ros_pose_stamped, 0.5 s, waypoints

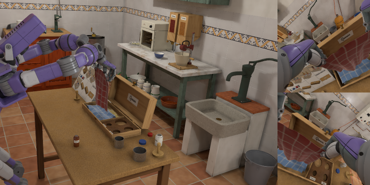R 657 -102 300, -1 1 -100, 100 1 -1, 0, tips 15 42 124, 22 50 126, 5 46 125, -13 47 122. L 657 87 311, -1 0 -100, -100 0 1, 0, tips 11 -43 124, 22 -48 125, 8 -52 128, -13 -47 122. Base. Camera -56 -1684 877, 48 80 -35, 87 -49 8
right_pose: {position: {x: 0.6571, y: -0.1020, z: 0.3004}, orientation: {x: -0.705, y: -0.710, z: 0.001, w: 0.005}}
right_gripper: {position: 0.0000}
right_thumb: {thumb_x: 0.0154, thumb_y: 0.0419, thumb_z: 0.1241}
right_index: {index_x: 0.0221, index_y: 0.0501, index_z: 0.1256}
right_middle: {middle_x: 0.0051, middle_y: 0.0462, middle_z: 0.1252}
right_ring: {ring_x: -0.0128, ring_y: 0.0469, ring_z: 0.1217}
left_pose: {position: {x: 0.6568, y: 0.0872, z: 0.3108}, orientation: {x: 0.705, y: -0.709, z: -0.003, w: 0.001}}
left_gripper: {position: 0.0000}
left_thumb: {thumb_x: 0.0112, thumb_y: -0.0426, thumb_z: 0.1237}
left_index: {index_x: 0.0216, index_y: -0.0482, index_z: 0.1250}
left_middle: {middle_x: 0.0079, middle_y: -0.0522, middle_z: 0.1280}
left_ring: {ring_x: -0.0127, ring_y: -0.0465, ring_z: 0.1220}
base: {forward: 0.0000, left: 0.0000, turn_left: 0.000}

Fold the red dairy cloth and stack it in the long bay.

right_pose: {position: {x: 0.7199, y: -0.1013, z: 0.2806}, orientation: {x: -0.705, y: -0.709, z: -0.001, w: 0.002}}
right_gripper: {position: 0.0003}
right_thumb: {thumb_x: 0.0191, thumb_y: 0.0732, thumb_z: 0.1080}
right_index: {index_x: 0.0183, index_y: 0.0287, index_z: 0.1154}
right_middle: {middle_x: 0.0049, middle_y: 0.0376, middle_z: 0.1201}
right_ring: {ring_x: -0.0128, ring_y: 0.0476, ring_z: 0.1217}
left_pose: {position: {x: 0.7202, y: 0.0902, z: 0.2898}, orientation: {x: 0.706, y: -0.709, z: -0.001, w: -0.001}}
left_gripper: {position: 0.0001}
left_thumb: {thumb_x: 0.0196, thumb_y: -0.0745, thumb_z: 0.1078}
left_index: {index_x: 0.0189, index_y: -0.0294, index_z: 0.1150}
left_middle: {middle_x: 0.0047, middle_y: -0.0369, middle_z: 0.1196}
base: {forward: -0.0001, left: -0.0002, turn_left: 0.000}
